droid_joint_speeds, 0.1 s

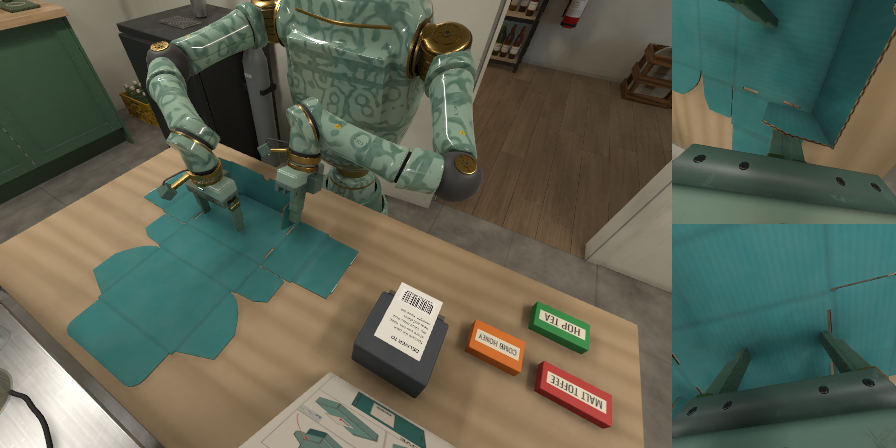R joints 91 19 -92 81 114 -101 94, 535 -73 15, 0 0 -100, 1 -100 0, 99. L joints 76 31 -75 119 96 -123 33, 469 97 52, 33 0 -94, -94 -1 -33, 0. Torso joints 284. Base. Camera 829 408 550, -58 -33 -74, -52 86 2

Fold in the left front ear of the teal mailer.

[0.00, 0.00, 0.00, -0.01, 0.00, 0.00, -0.01, 0.09, 0.14, -0.13, -0.01, -0.35, 0.18, 0.00, 0.38, 1.00, 0.000, 0.000, 0.000, 0.00]
